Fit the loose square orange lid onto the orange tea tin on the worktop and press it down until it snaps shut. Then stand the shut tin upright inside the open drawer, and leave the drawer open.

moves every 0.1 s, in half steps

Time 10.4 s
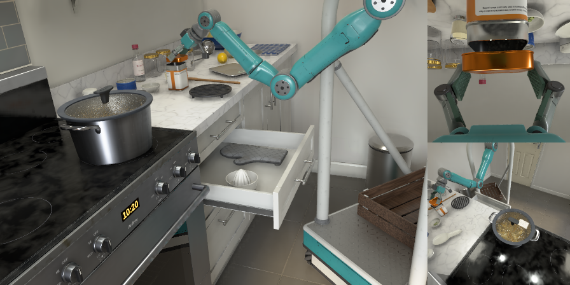C524 R451579675432564536453500412081

R491512504
hold
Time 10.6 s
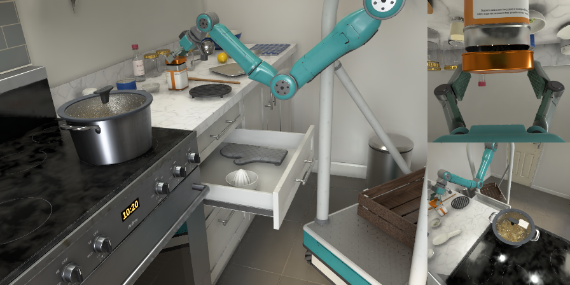C524 R449581675432564536453500412081

hold
R503498501
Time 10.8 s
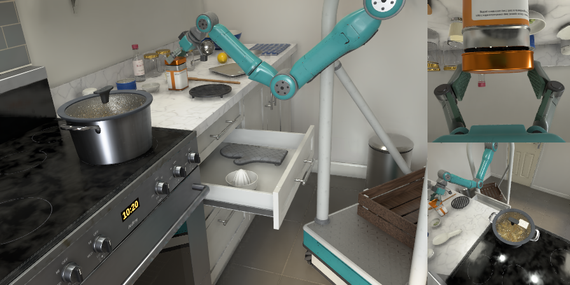C524 R449581675432564536453500412081

R503498501
hold
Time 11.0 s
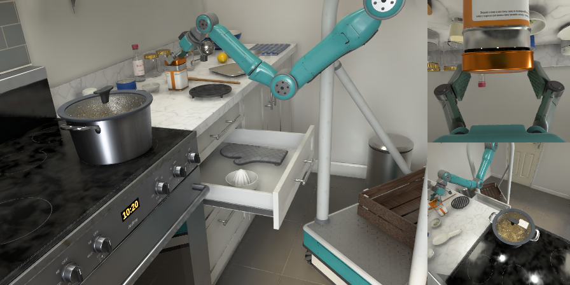C524 R449581675432564536453500412081

hold
hold
R503494501
